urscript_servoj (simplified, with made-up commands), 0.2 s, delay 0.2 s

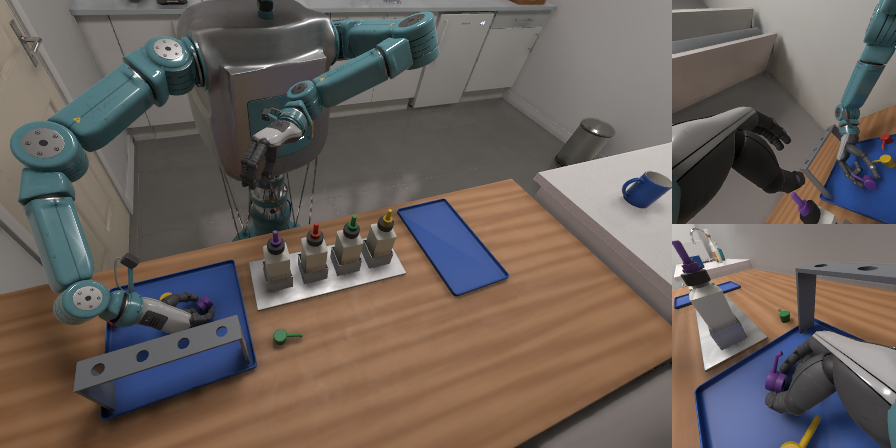R joints 72 67 -97 63 153 -59 -37, 454 -389 24, -36 62 -70, 93 34 -18, 22, tips 15 21 124, 15 72 125, 6 43 73. L joints 117 2 -110 117 7 -52 112, 397 -202 269, 36 -53 -77, -44 63 -64, 46, tips 15 -16 124, 23 -77 125, 6 -77 126. Torso joints 313. Base. Camera 869 -388 710, -50 44 -75, 57 81 10
right: servoj([1.2560, 1.1686, -1.6898, 1.0962, 2.6642, -1.0251, -0.6504])
right: rq_move(198)
right: set_thumb([0.015, 0.021, 0.124])
right: set_index([0.015, 0.072, 0.125])
right: set_middle([0.006, 0.043, 0.073])
left: servoj([2.0397, 0.0339, -1.9174, 2.0485, 0.1257, -0.9132, 1.9620])
left: rq_move(134)
left: set_thumb([0.015, -0.016, 0.124])
left: set_index([0.023, -0.077, 0.125])
left: set_middle([0.006, -0.077, 0.126])
set_torso([0.313])
set_base([0.000, 0.000, 0.0000])

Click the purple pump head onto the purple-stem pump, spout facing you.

right: servoj([1.3242, 1.2170, -1.6987, 1.1756, 2.5613, -0.9752, -0.5983])
right: rq_move(196)
right: set_middle([0.006, 0.043, 0.074])
left: servoj([2.0401, 0.0340, -1.9171, 2.0501, 0.1258, -0.9146, 1.9621])
left: rq_move(135)
set_base([0.000, 0.000, 0.0001])
